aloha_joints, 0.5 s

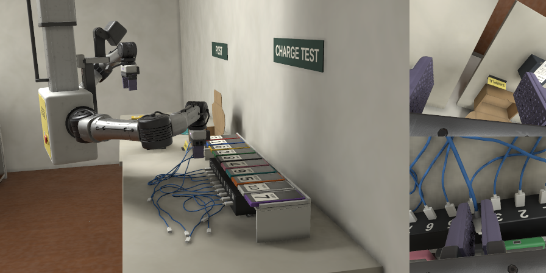R joints 101 70 -97 118 95 -91 63, 435 -351 130, 0 0 -100, 25 97 0, 12. L joints 122 51 -79 124 128 -106 81, 330 207 347, 0 0 -100, 0 100 0, 94. Torso joints 258. Base. Camera -247 -1973 613, 39 89 -23, 91 -41 -3
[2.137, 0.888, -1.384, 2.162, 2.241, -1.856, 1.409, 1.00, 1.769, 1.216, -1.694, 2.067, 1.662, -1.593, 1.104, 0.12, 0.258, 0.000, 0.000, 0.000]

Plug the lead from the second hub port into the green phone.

[2.136, 0.889, -1.384, 2.161, 2.240, -1.856, 1.408, 1.00, 1.761, 1.191, -1.691, 2.047, 1.658, -1.586, 1.109, 0.00, 0.258, 0.000, 0.000, 0.000]
